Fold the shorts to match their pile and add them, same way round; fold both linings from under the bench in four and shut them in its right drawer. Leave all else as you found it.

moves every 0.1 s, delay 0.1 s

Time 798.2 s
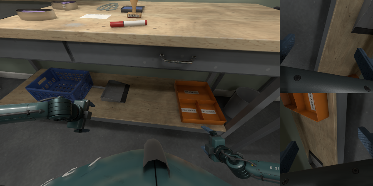C545 R588657319494562579505579439110e626564248 L436624328504590542509457590110e371548273 E506546

B471500500
B488500500
hold
hold
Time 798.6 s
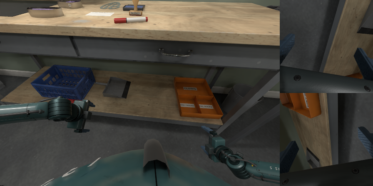C545 R588657319494562579505579439110e626564248 L436624328504590542509457590110e371548273 E506546

R500499500 L500499500 B499500500
R500497500 L500497500
R500494500e500494500 L500494500e500494500
R500491500e499490501 L500491500e500489500
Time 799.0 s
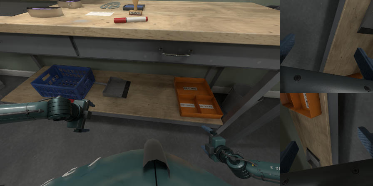C545 R588657319494562579505579439110e627564248 L436623328504591542509457590110e371548273 E506546

R500488500e499487501 L500488500e500486500
R500485500e500485500 L500485500e500485500
R500482500e500482500 L500482500e500482500
R500479500e500479500 L500478500e500479500
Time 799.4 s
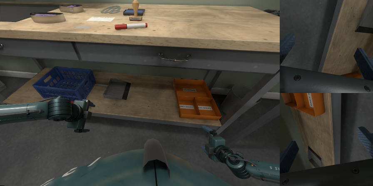C545 R588657319494562579505579439110e626564248 L436624328504591542509458590110e371548273 E506546

R500476500e501477499 L500476500e500477500
R500474500e502476498 L500475500e499478499
R500476500e501478498 L500476500e499479499
R500478500e500479499 L500478500e500479499
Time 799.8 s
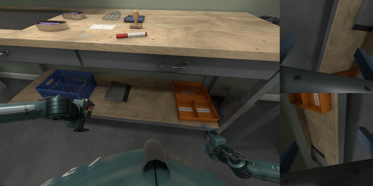C545 R588655319494562579505579439110e627563247 L436622328504590542509457590110e371548272 E506546

R500480500e499479501 L500480500e500479500
R499478500e500478501 L500479500e500478500
R500478500e500479500 L500478500e500478500
R500478500e500479500 L500478500e500478500
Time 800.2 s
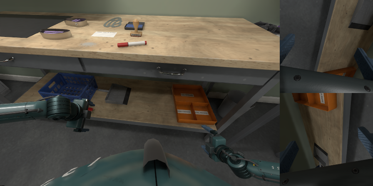C545 R588656319494562579505579439110e627563247 L436622328504590542509457590110e371548272 E506546

R500480500e500480501 L500480500e500479500
R500481500e500481501 L500481500e500481500
R500482500e500482500 L500481500e500482500
R500481500e500481499 L500481500e500481500
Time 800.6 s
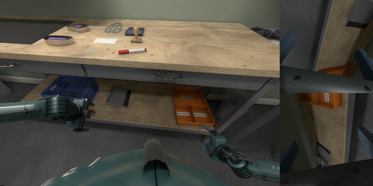C545 R588655319494562579505579439110e627563248 L436622328504591542509457590110e371547272 E506546

R500481500e499481500 L500481500e500480500
R500479500e500479500 L500479500e500478500
R500479500e500479500 L500479500e500479500
R500480500e500479501 L500480500e500480500
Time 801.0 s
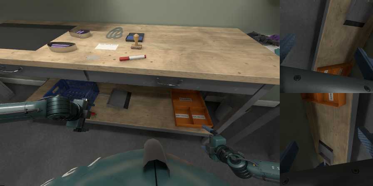C545 R588656319494562579505579439110e627563247 L436622328504590542509457590110e371547272 E506546

R500481500e500480501 L500481500e500480500
R500480500e500481500 L500481500e500480500
R500480500e500480499 L500480500e500480500
R500479500e500479500 L500478500e500479500
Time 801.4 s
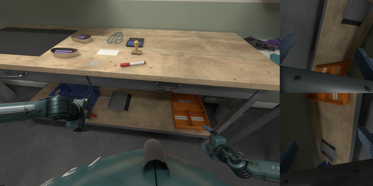C545 R588656319494562579505579439110e627563248 L436622328504590542509457590110e371548272 E506546

R500479501e500479500 L500479500e500479500
R500480500e500480500 L500481500e500480500
R500479500e500479500 L500479500e500480500
R500479500e500479500 L500479500e500479500
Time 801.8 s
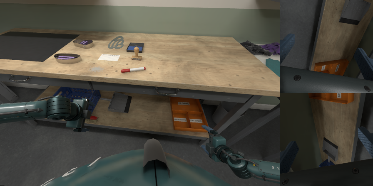C545 R588656319494562579505579439110e627563248 L436622328504590542509457590110e371548272 E506546

R500479500e500479500 L500479500e500479500
R500479500e500479500 L500479500e500479500
R500478500e500479500 L500479500e500479500
R500480500e500480500 L500481500e500480500
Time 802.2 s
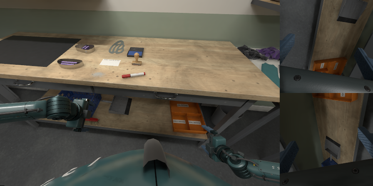C545 R588655319494562579505579439110e627563247 L436622328504591542509457590110e371548272 E506546

R500481500e499481501 L500481500e500480500
R500480500e500479501 L500479500e500479500
R500480500e500480500 L500479500e500479500
R500480500e500481499 L500480500e500480500
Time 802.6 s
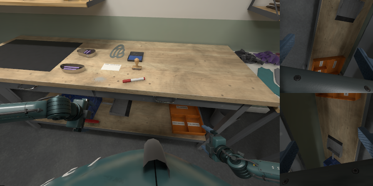C545 R588656319494562579505579439110e627563248 L436622328504590542509457590110e371548272 E506546

R500480500e500480500 L500480500e500480500
R500480500e500480500 L500480500e500480500
R500480500e500480500 L500480500e500480500
R500480500e500480500 L500481500e500480500
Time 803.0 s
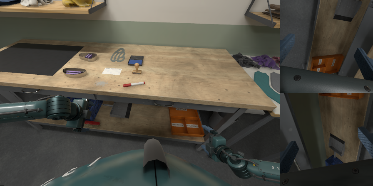C545 R588656319494562579505579439110e627564248 L436622328504591542509457590110e371549272 E506546

R500481500e500481501 L500481500e500480500
R500483500e499482501 L500483500e500482500
R500485500e498484502 L500485500e501482501
R500489500e498487502 L500489500e501485501
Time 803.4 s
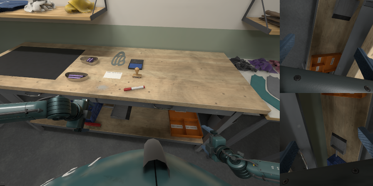C545 R588657319494562579505579439110e627564248 L436623328504591542509458590110e371548273 E506546

R500493500e499492501 L500492501e500491501
R500495500 L500495500e500495500
hold
hold
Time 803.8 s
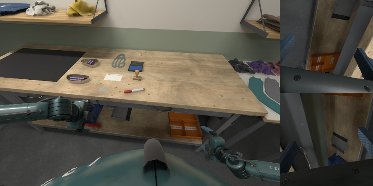C545 R588658319494562579505579439110e626565248 L436624328504591542509458590110e372548273 E506546

L500500500
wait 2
E495498
E476492
E445483
E411472
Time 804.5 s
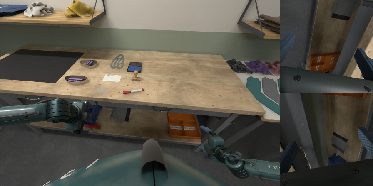C544 R583658323490562578508579439110e625565255 L431624324502591542504457590110e369549266 E503545

E383463
E367458
E366457
E380462
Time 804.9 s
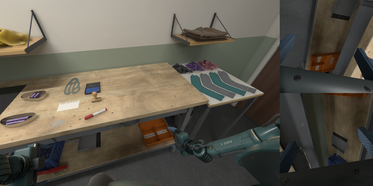C536 R529661351454562564536579450110e598568310 L394627280482591538461457582110e368552199 E474536

E408471
E444483
hold
hold
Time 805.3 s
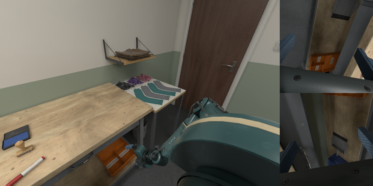C529 R481664353434562543552579467110e561570341 L383630237469591529433457561110e388554152 E452529

hold
hold
hold
hold
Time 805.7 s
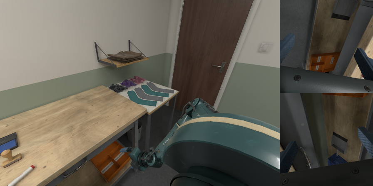C528 R479664352433562541553579468110e558571342 L382630234468591528432457560110e389555150 E451529

hold
hold
hold
hold
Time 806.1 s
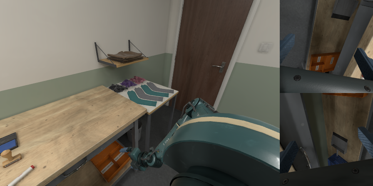C528 R479664352433562541553579468110e558571342 L382630234468591528432457560110e389555150 E451529

hold
hold
hold
hold
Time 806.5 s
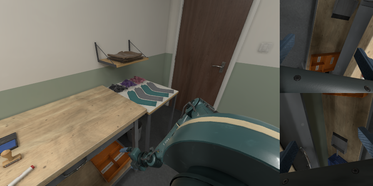C528 R479664352433562541553579468110e558571342 L382630234468591528432457560110e389555150 E451529

done
